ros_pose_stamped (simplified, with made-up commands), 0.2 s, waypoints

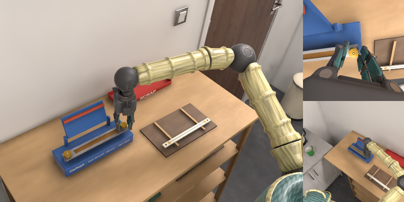R 756 -54 104, 1 0 -100, -67 -74 -1, 36. Base. Camera 249 663 1054, 35 -64 -68, -83 -55 9
pose: {position: {x: 0.7560, y: -0.0538, z: 0.1045}, orientation: {x: -0.933, y: 0.360, z: -0.004, w: 0.003}}
gripper: {position: 0.0355}
base: {forward: 0.0000, left: 0.0000, turn_left: 0.000}

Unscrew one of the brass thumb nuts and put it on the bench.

pose: {position: {x: 0.7563, y: -0.0536, z: 0.1042}, orientation: {x: -0.824, y: 0.567, z: -0.004, w: 0.004}}
base: {forward: 0.0001, left: 0.0000, turn_left: 0.000}
